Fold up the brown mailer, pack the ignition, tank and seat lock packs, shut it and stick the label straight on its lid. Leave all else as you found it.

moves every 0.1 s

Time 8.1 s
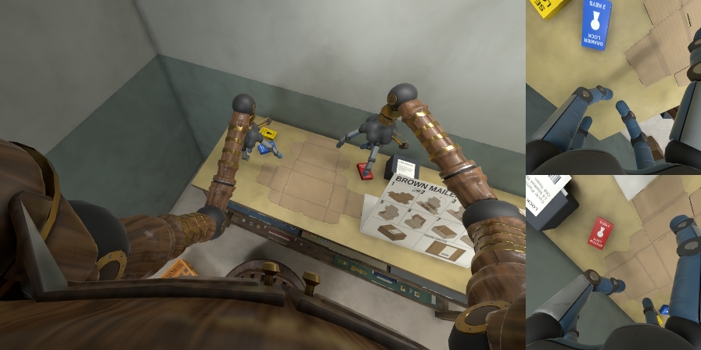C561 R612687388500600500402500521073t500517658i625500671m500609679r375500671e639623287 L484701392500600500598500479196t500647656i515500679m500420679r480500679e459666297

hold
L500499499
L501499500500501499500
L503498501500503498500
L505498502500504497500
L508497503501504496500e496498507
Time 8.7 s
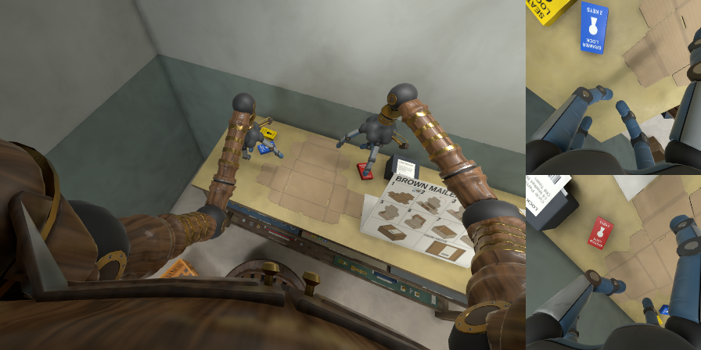C561 R612687388500600500402500521073t500517657i625500671m500609679r375500671e639623287 L486701393502600500597498476196t500647656i515500679m500420679r480500679e459665298

L510496503501505495500e494498508
L511496503500506494500e495497509
L513496503500507493500e495496509
L514495504501508492500e494496509
L515494504501509491500e493496510
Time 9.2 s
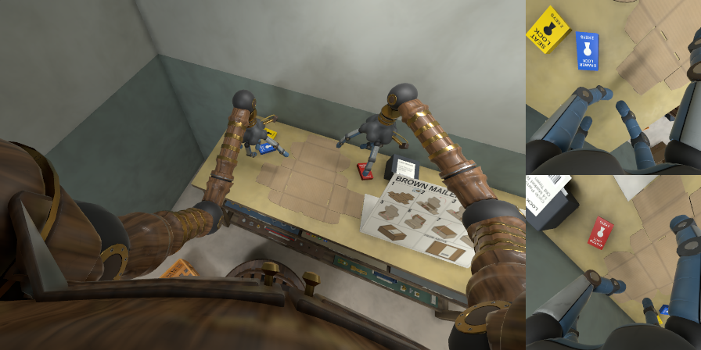C561 R612687388500600500402500521073t500517657i625500671m500609679r375500671e639623287 L494699395513599500592488464196t500647656i515500679m500420679r480500679e455664301

L515493503501509490500e491496511
L515492502500510490500e490496511
L515492501500511490500e489496512
L515492499500511489500e488495511
L515491498500511489500e486495510
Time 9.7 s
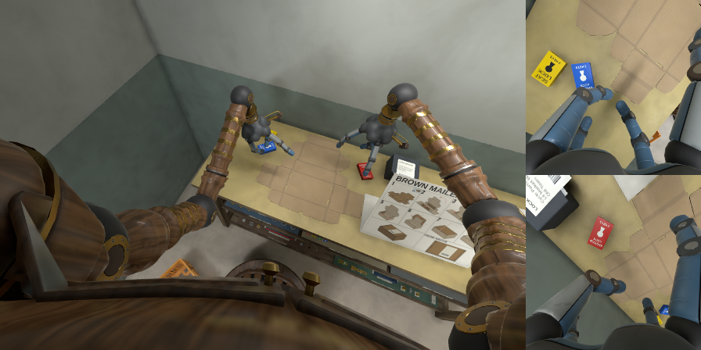C561 R612687388500600500402500521073t500517657i625500671m500609679r375500671e639623287 L503695397530595496580473447196t500647656i515500679m500420679r480500679e450662306

L514491497500511489500e485495511
L511492495499511488500e483495510
L510492493499510488500e482495509
L508491492499510488500e481494509
L506492490498510488500e481494509
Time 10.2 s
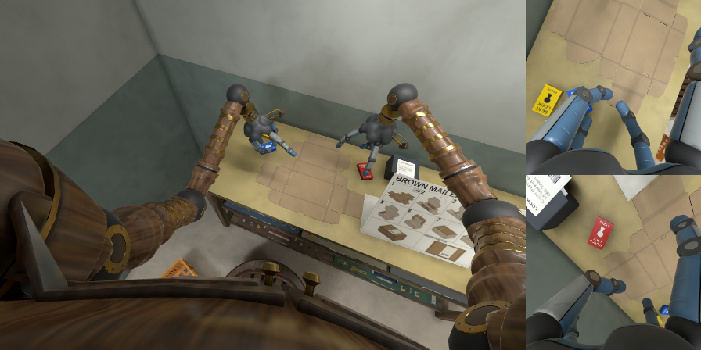C561 R612687388500600500402500521073t500517657i625500671m500609679r375500671e640623287 L511691394545588489563460434196t500647656i515500679m500420679r480500679e441660309

L504492489497510487500e480494508
L503493488497509487500e480494507
L501493487497508488500e479494506
L498493486496508488500e479494505
L496493486496507488500e479494504
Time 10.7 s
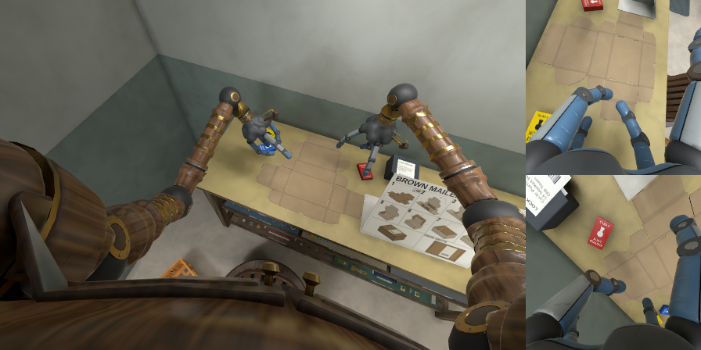C561 R612687388500600500402500521073t500517657i625500671m500609679r375500671e640623287 L514686387562574475538444426196t500647656i515500679m500420679r480500679e430658311

L495494485496506489500e478495503
L494495485495505489500e479495502
L493495486495504489500e480494502
L492494487495503490500e481494501
L491495487495503490500e482495500
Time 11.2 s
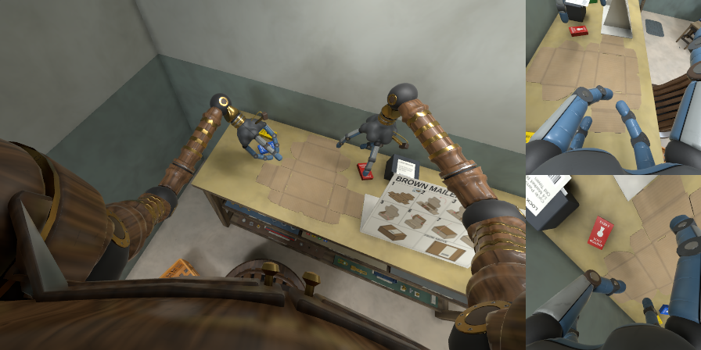C561 R612687388500600500402500521073t500517657i625500671m500609679r375500671e640623287 L512683380572560465521434428196t500647656i515500679m500420679r480500679e418656309

L490496487495502491500e483495500
L490496489495502492500e484495500
L491496490495501492500e486495500
L492496490496501493500e487495499
L492497491496501494500e489495500
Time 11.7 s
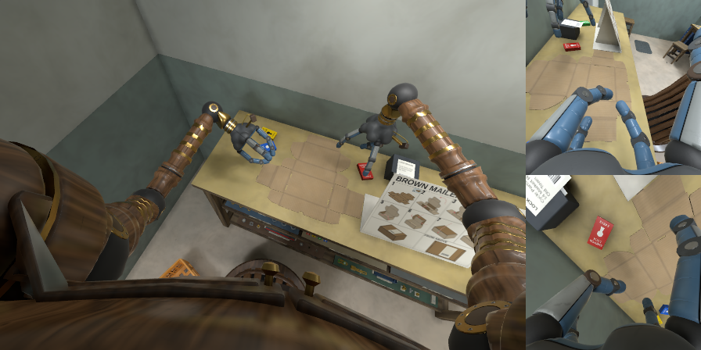C561 R612687388500600500402500521073t500517657i625500671m500609679r375500671e640623287 L508681374579545458507425434196t500647656i515500679m500420679r480500679e410655306

L493497493496500495500e490496500
L494497494497500495500e492497500
L494498495498500496500e494497501
L496498496498500497500e496497501
L497499497e497498502
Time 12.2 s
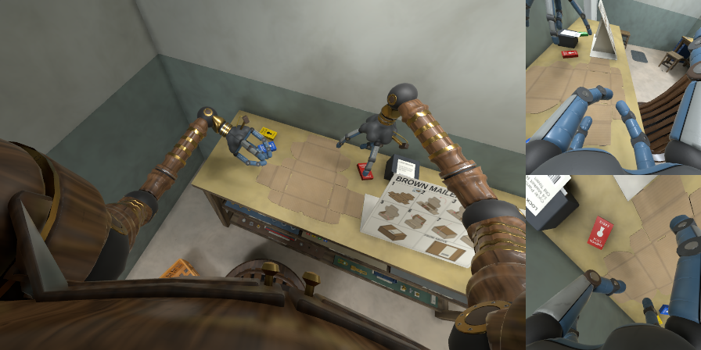C561 R612687388500600500402500521073t500517657i625500671m500609679r375500671e640623287 L504679371583536456501422438196t500647656i515500679m500420679r480500679e405654305

Le499498503
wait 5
L500499498
hold
hold
R494502499501506501500 L500499499
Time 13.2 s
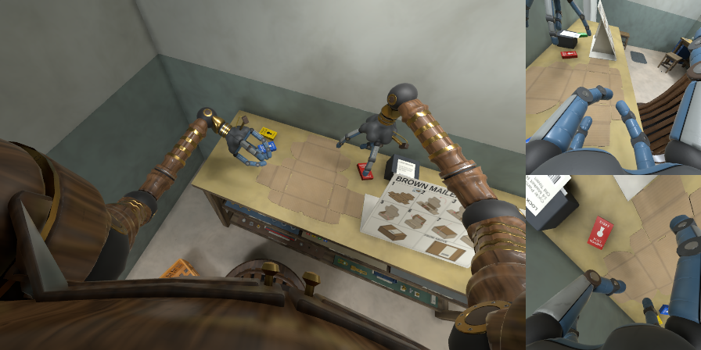C561 R612687388500600500402500521073t500517657i625500671m500609679r375500671e640623287 L504679370583535456500421438196t500647656i515500679m500420679r480500679e405654305

R488506500503514501500
R481511501505520502500
R477513501506525503500
R476514501506528503500
R475514501506528502500
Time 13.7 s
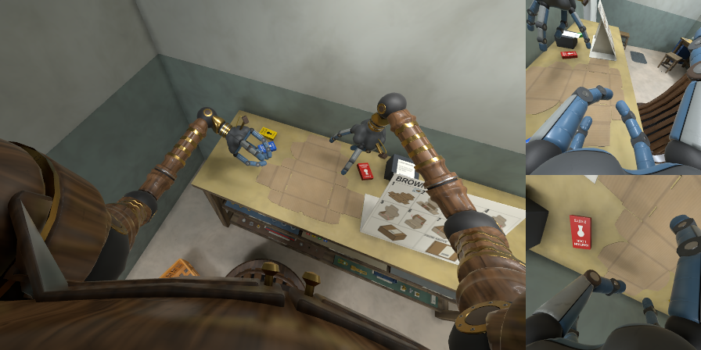C561 R602693389497600509418492557073t500517657i625500671m500609679r375500671e633634283 L504679370583535456500421438196t500647656i515500679m500420679r480500679e405654305

R475515501506527503500e480522493
R475515501506527503500
R476515501506528503500
R475514501506528503500
R474514501506527502500
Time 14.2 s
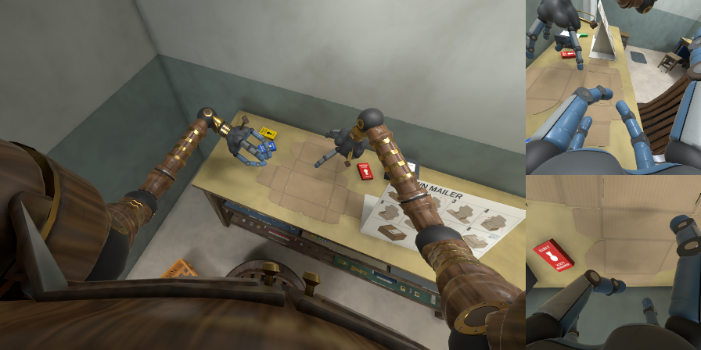C561 R589701390499598520460481590073t500517657i625500671m500609679r375500671e620648277 L504679370583535456500421438196t500647656i515500679m500420679r480500679e405654305

R474514501506527502500
R475515501506527503500e473518495
R475515501506528503500e474516496
R475515502507528502500e472514497
R476514502506526502500
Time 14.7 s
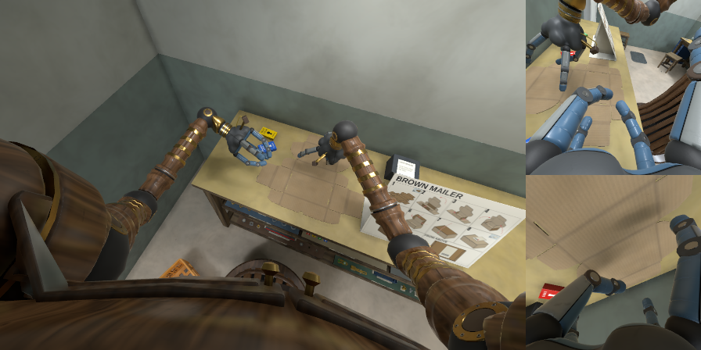C561 R577709392506596528506472596073t500517657i625500671m500609679r375500671e605657274 L504679370583535456500421438196t500647656i515500679m500420679r480500679e405654305

R481511500505521502500
R486508500504515501500
R493504499503507500500
R499500499501502500500
hold
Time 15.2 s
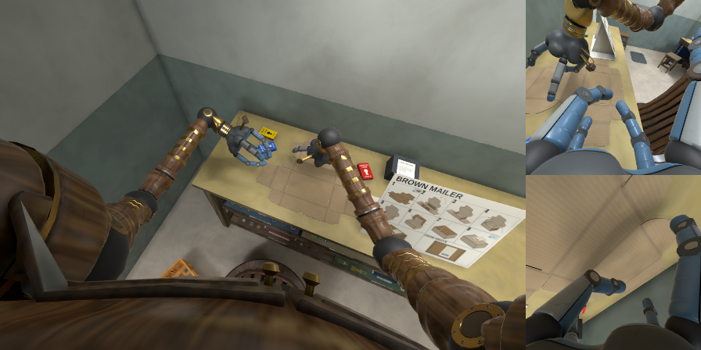C561 R569714393513594532535466587073t500517657i625500671m500609679r375500671e597661273 L504679370583535456500421438196t500647656i515500679m500420679r480500679e406654305

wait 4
R501499499
hold
hold
R502510500
R503521501
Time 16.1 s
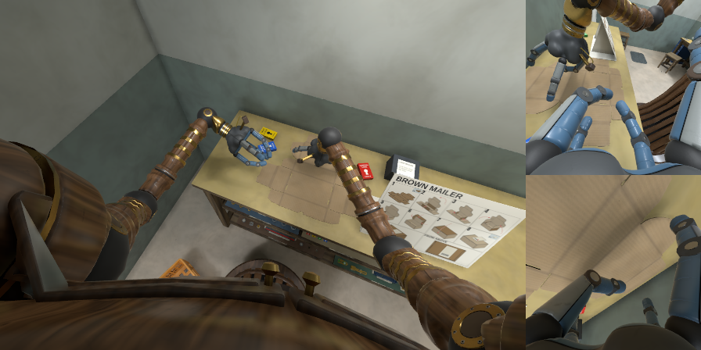C561 R570715393513594532534466588073t500517657i625500671m500609679r375500671e597661273 L504679370583535456500421438196t500647656i515500679m500420679r480500679e406654305

R502525500
R501522499501500500500
R500517498e500501499
R499512497
R494505492
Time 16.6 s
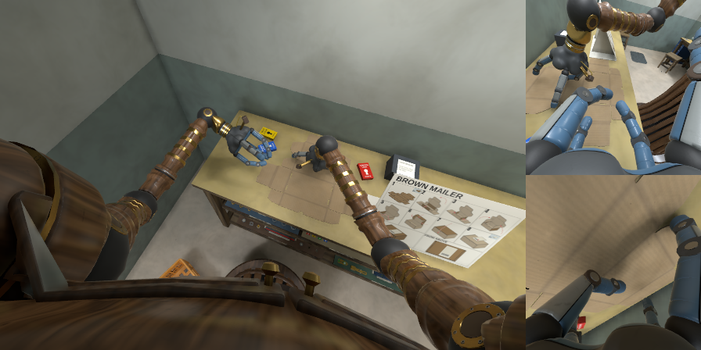C561 R570725393513594532534466587073t500517657i625500671m500609679r375500671e596662272 L504679370583535456500421438196t500647656i515500679m500420679r480500679e406654305

R488502485
R484500481
R482500479500501500500i499499500r501498500
R480500478i500498499
R481500478i501498498r501497499
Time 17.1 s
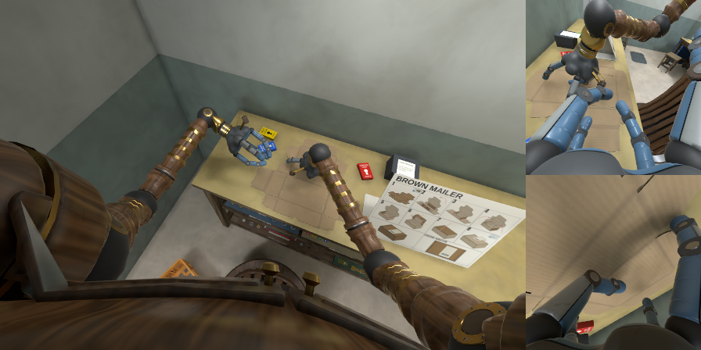C561 R561726384512594532535465587073t500517657i625500671m500609679r374500670e589667263 L504679370583535456500421438196t500647656i515500679m500420679r480500679e406654305

R482500478e488507486
R481500479500501500500r502497501
R484500481i500500501r502498502
R487499484i499501502r504500504
R493494491i495502504r505501504
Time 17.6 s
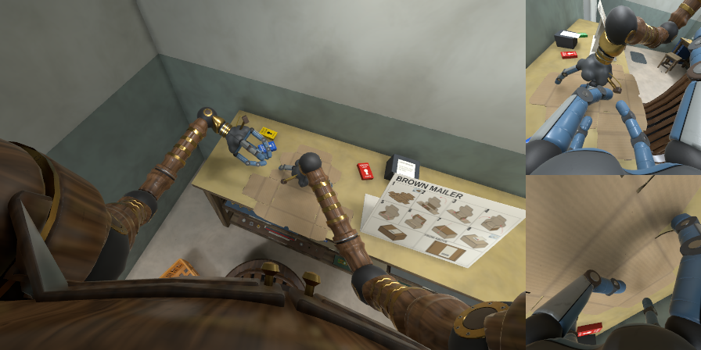C561 R553726374513594532535465587073t500517657i626500670m500609679r375499671e581671254 L504679371583534456500421438196t500647656i515500679m500420679r480500679e406654305

R498488498i496501503r504503503
R502482501i499500501r501502501
R502481500i502500499r498501499
R501487499r497499498
Ri502500499r497499498
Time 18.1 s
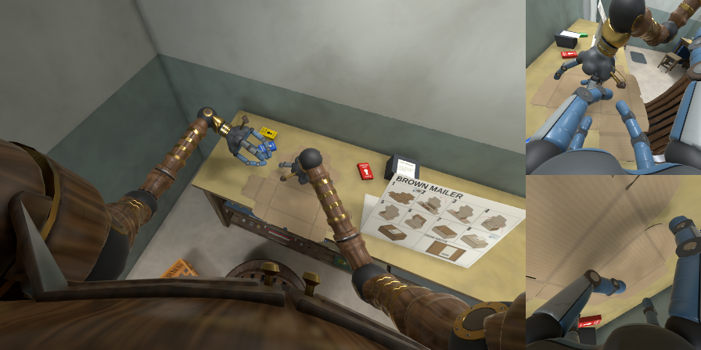C561 R552719374513594532536465587073t500517657i624500672m500609679r377501673e582670256 L504679371583535456500421438196t500647656i515500679m500420679r480500679e406654305

Rr498499498
hold
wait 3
R502500499
hold
hold
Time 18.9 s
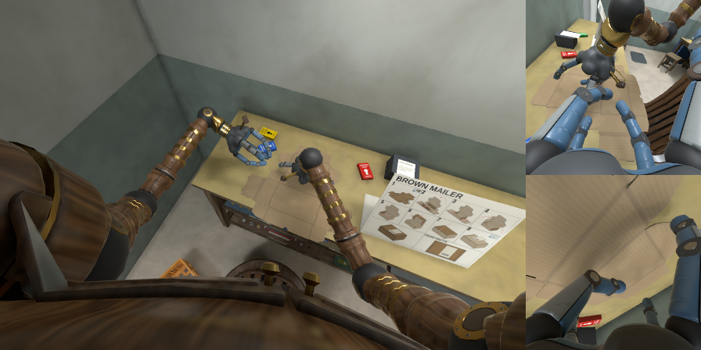C561 R552719374513594532536465587073t500517657i625500671m500609679r375500671e582670256 L504679371583535456500421438196t500647656i515500679m500420679r480500679e406654305

hold
hold
Re495500501
Re489501499
Re488502498
R500499498e489502498
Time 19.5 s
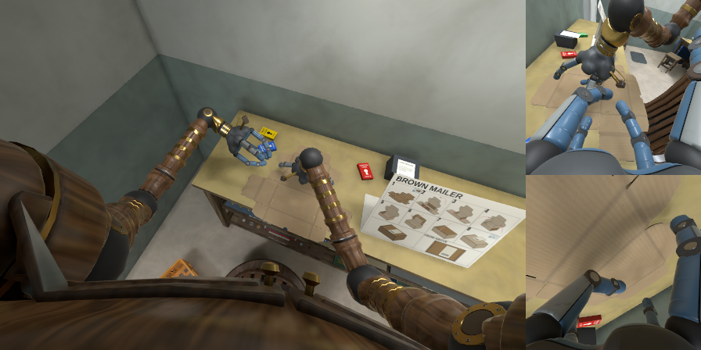C561 R552719374513594532536466587073t500517657i625500671m500609679r375500671e578671255 L504679371583535456500421438196t500647656i515500679m500420679r480500679e406654305

Re490501499
Re491501500
Re492501500
Re493501500
Re494500500
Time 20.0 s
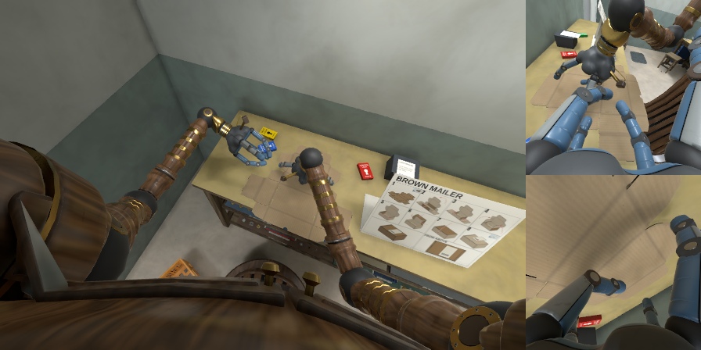C561 R552719374513594532536466587073t500517657i625500671m500609679r375500671e572672253 L504679371583535456500421438196t500647656i515500679m500420679r480500679e406654305

R500499496500499500500t500467517i442500508m500457500r557500509
R499498492500498499500t500429523i447500508m500463500r553500508 L501501500
R498497487500496498500t500421517i462500502m500475498r538500503 L501502501
R497496481499493497500t500447505m500497498 L501502501
R496495475499491496500t500472499 L501503502
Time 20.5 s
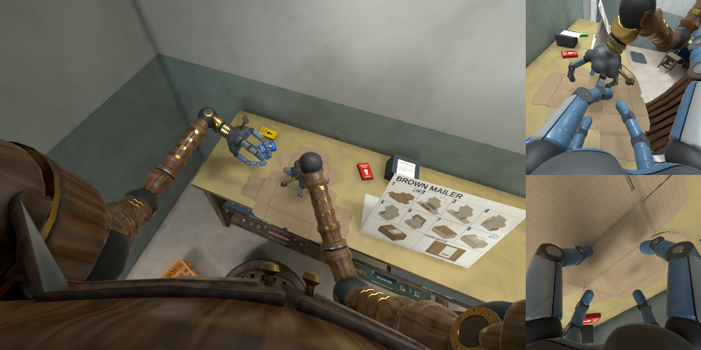C561 R551717368513594532527466590120t500434680i574500679m500574679r426500679e567673247 L505681372583534456500421439196t500647656i515500679m500420679r480500679e406654306

R495495471499490496500t500486499 L502504503
R494495470499490496500t500491499 L502505503
R495495470499490495500t500498499 L502506504500500500500
R495495470499490495500t500501500 L502507505
R494494470498489495500 L503507506
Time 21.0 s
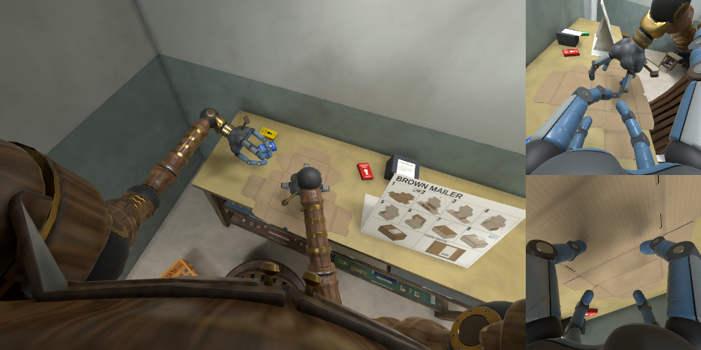C561 R548715352513593533505466594130t500425679i574500678m500575679r426500679e552673229 L505684375583534456499421439196t500647656i515500679m500420679r480500679e408653309

R495494471498489495500 L503508506
R495495471499490496500e490497474 L503509506
R494495470499490496500e500498474 L503509505
R494494470499490495500e507498475 L503509505
R495494471498490495500e510497477 L504510504
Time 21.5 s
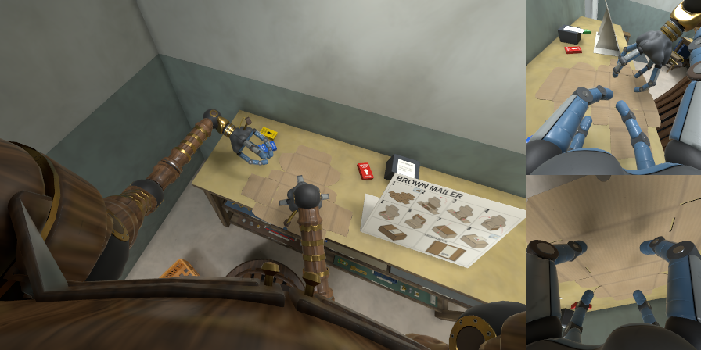C561 R545711336514593534483468593130t500425679i574500678m500575679r426500679e548671213 L507689379583534455499421439196t500647656i515500679m500420679r480500679e410651313

R495495471498489496500e508496477 L504510504500500500500
R495495471498490496500e506495476 L504510504
R494496471498490496500e508495476 L504510503
R495499474499491496500e507495478 L504510502
R497505479499493497500 L504510502
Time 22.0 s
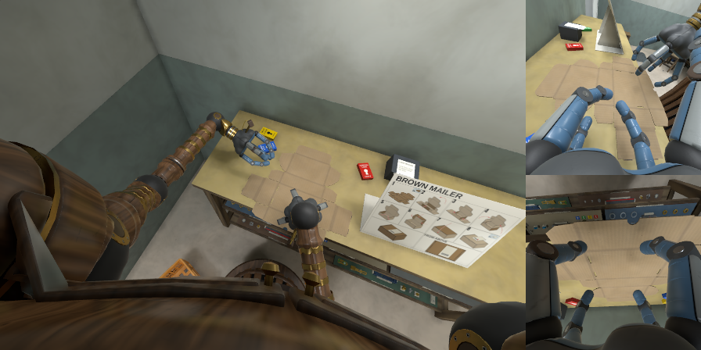C561 R542710323514593535465472589130t500425679i574500678m500575679r426500679e551668198 L508695381583533455499421439196t500647656i515500679m500420679r480500679e413650317

R498510486499495498500 L504509502
R499514493 L504508502
R500515497 L503508501
R500513499 L503506501
R500509499 L503505500
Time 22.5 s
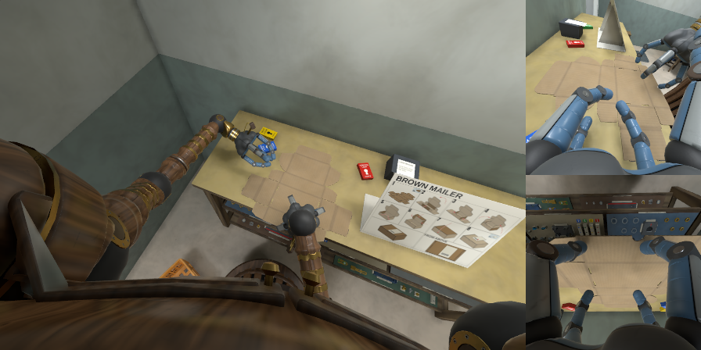C561 R542717319515593535460473588130t500425679i574500678m500575679r425500679e552667193 L510700382583533455499421439196t500647656i515500679m500420679r480500679e416649320

R501506498 L502503500
R501505498 L502502500
R500505499 L502502500
R500506499t500499500
R501506499i501499501
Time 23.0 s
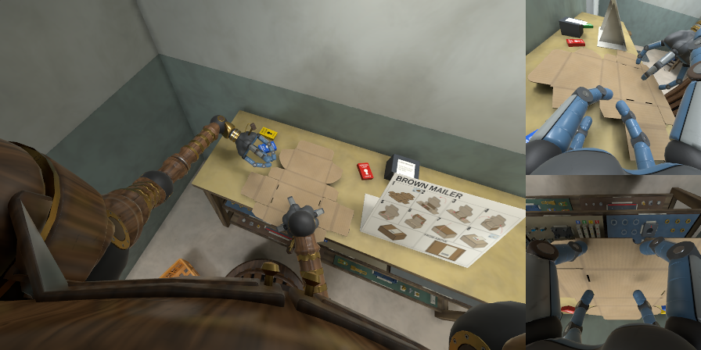C561 R542720319514593534460474588129t500426679i573501678m500575679r426500679e552666193 L510702383583534455499421439196t500647656i515500679m500420679r480500679e417649321

R501505499t500499500
Ri502498501 L501499499
hold
Ri503498501
hold
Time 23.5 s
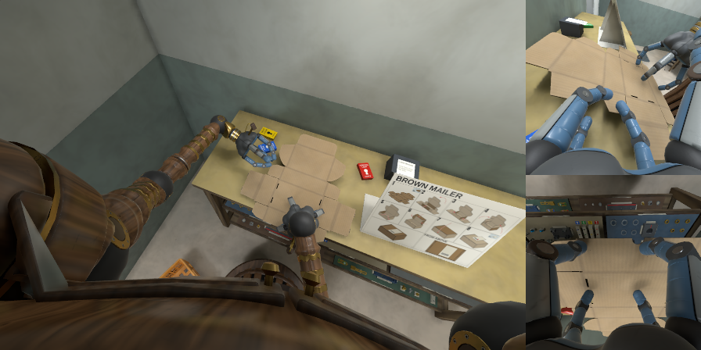C561 R542721319514593535461473588130t500425679i573501679m500575679r425500679e552666193 L511702383583534455499421439196t500647656i515500679m500420679r480500679e417649321

Ri504498501
hold
Ri504497500 L501499499
hold
Ri504497500
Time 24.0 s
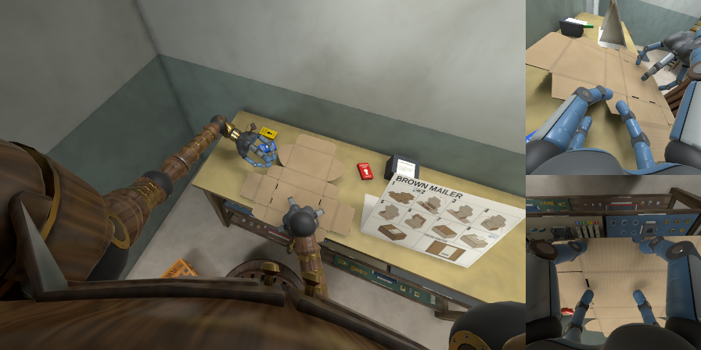C561 R542721319514593535461473588130t500425679i574499679m500575679r425500679e551666193 L511702383583534455499421439196t500647656i515500679m500420679r480500679e417649321

Ri504499500
hold
L502499498
L508501493
L514503488e502504495
L520505483501500500500e503506492
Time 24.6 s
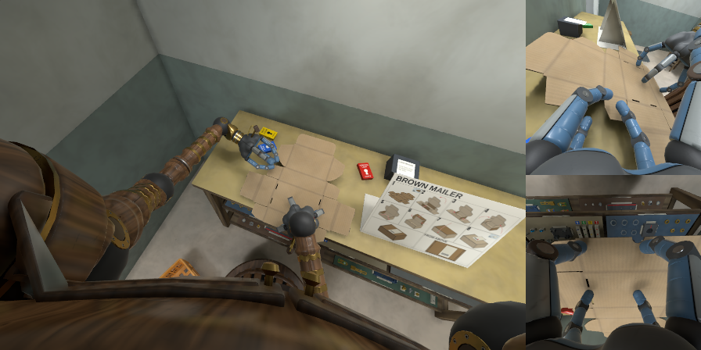C561 R542721319514593535461473588130t500425679i575499679m500575679r425500679e551666193 L515703380583534455499421439196t500647656i515500679m500420679r480500679e418650319

Ri504500501 L524506480
L524506480
L522505482
L518504485
L516504486
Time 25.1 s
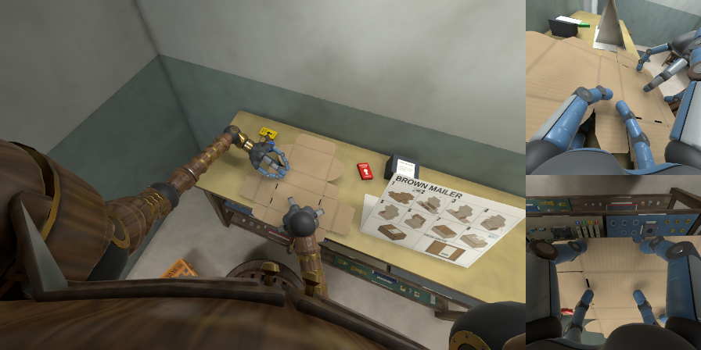C561 R542721319514593535461473588130t500425679i575500679m500575679r425500679e551666193 L526706371583534456499421438196t500647656i515500679m500420679r480500679e421655313

Ri504500500 L513503489
R500501500500500500500 L511502490
R501502501495500501500 L507501494
R502503503491500503500i504500500
R502503504488500505500
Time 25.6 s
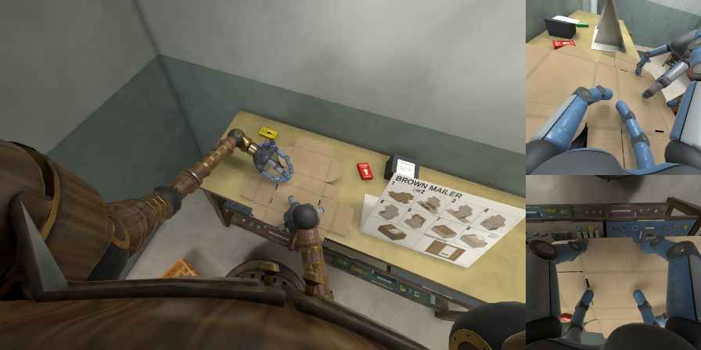C561 R542722320510596526461480590130t500425679i576500679m500575679r425500679e552668198 L530707368583534456499421438196t500647656i515500679m500420679r480500679e423657311

R502503504486500506500
R502504503486500504500
R502504502487500503500i501500500 L500499498
R501505501488500503500 Lm500501500
R501507501488500503500 Lm501502501
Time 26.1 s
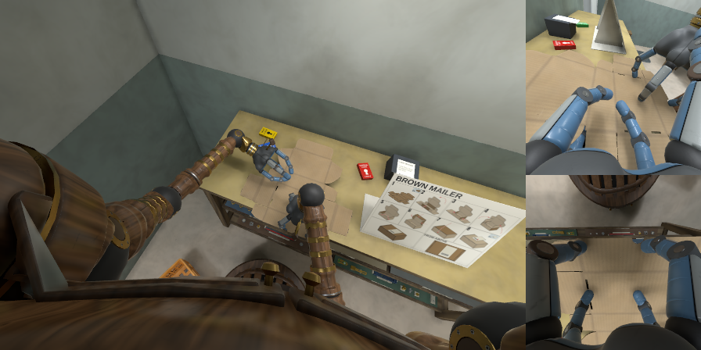C561 R542723321503600505462496592130t500425679i577500679m500575678r425500679e554672216 L530707368583534456499421438196t500647656i515500679m499419679r480500679e423657311

R501508500489500502500i500500501 Lm501504501
R501509499490500501500m501500501 L500498499501501500500m503507501
R501508498492500501500i499500500m501500502 L498496494506502498500m505511501e494501496
Ri498500500 L496495489511503495500m507514500
Rr499502501 L494495485515504493500m509514500
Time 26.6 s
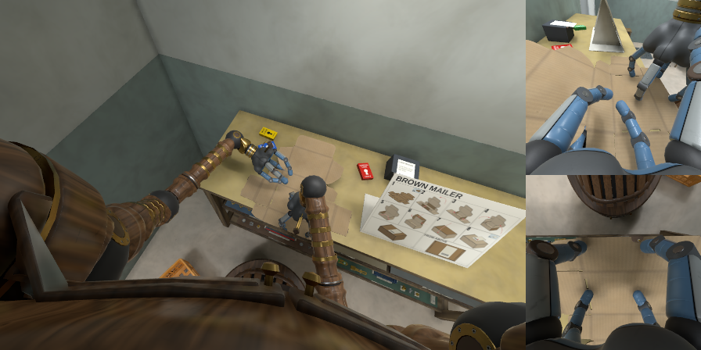C561 R542723321499600496462503593129t500425679i576500679m500574677r426499678e557673223 L529707366583535456495426433196t500647656i515500679m500418679r480500679e421658308

Ri499500500m501501503 L493497484516505492500m508513500
L493499484517506492500m507512499
L494501484517506491500m503510499
Rr499502501 L494503484517506491500m500508499e499508480
Rm501501503 L493505484517506492500m496505500
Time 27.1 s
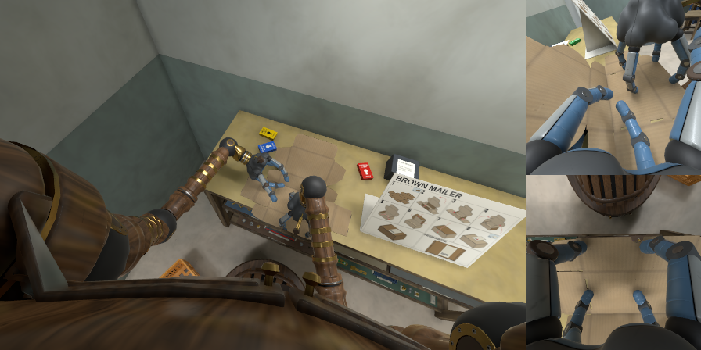C561 R542723322499600497462503593129t500425679i575500679m500574678r426499679e556673223 L525707359585535461480453414196t500647656i515500679m503423679r480500679e420664294

Rr499503501 L494507484516507492500m493502500
Rm501502502 L494509484516507492500m491501500
Rm501502502 L494511486516506492500m490502500
Rm501502502r498503500 L494512488515506493500m493506501
L495511490513505494500m498512502e500503491
